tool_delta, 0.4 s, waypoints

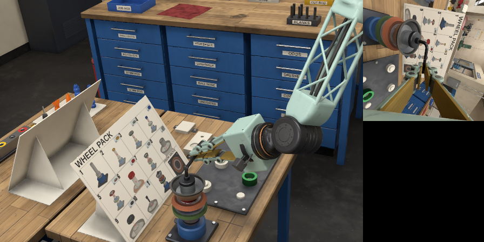R -15 745 1091, -66 48 58, -45 -87 20, 7. Camera 977, -5 50 86, 100 9 0

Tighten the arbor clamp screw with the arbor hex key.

R506490482504476516493
